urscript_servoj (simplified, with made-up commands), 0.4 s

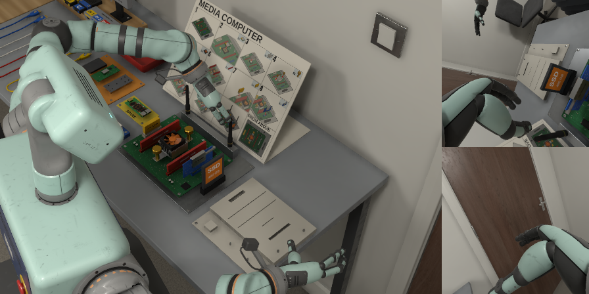R joints 0 14 -12 143 11 -71 111, 439 -177 257, 72 60 -34, 67 -74 11, 81, tips 13 -10 103, 18 89 104, 3 90 105. L joints 46 82 -48 102 127 -56 -60, 489 309 187, 36 3 -93, -7 100 1, 32, tips 12 -17 104, 18 -62 105, 3 -62 105. Torso joints 291. Base. Camera -85 -733 1306, 34 61 -72, 88 -48 1
right: servoj([0.0075, 0.2384, -0.2088, 2.5007, 0.1849, -1.2476, 1.9411])
right: rq_move(0)
right: set_thumb([0.013, -0.010, 0.103])
right: set_index([0.018, 0.089, 0.104])
right: set_middle([0.003, 0.090, 0.105])
left: servoj([0.8115, 1.4276, -0.8370, 1.7718, 2.2238, -0.9738, -1.0513])
left: rq_move(154)
left: set_thumb([0.012, -0.017, 0.104])
left: set_index([0.018, -0.062, 0.105])
left: set_middle([0.003, -0.062, 0.105])
set_torso([0.291])
set_base([0.000, 0.000, 0.0000])

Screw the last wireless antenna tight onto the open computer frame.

right: servoj([0.0087, 0.2380, -0.2085, 2.4997, 0.1853, -1.2486, 1.9412])
left: servoj([0.8020, 1.5942, -0.9026, 2.1276, 1.7951, -0.7168, -0.4923])
left: rq_move(126)
left: set_thumb([0.012, -0.014, 0.104])
left: set_index([0.018, -0.065, 0.105])
left: set_middle([0.003, -0.066, 0.105])
set_base([0.000, 0.000, -0.0002])
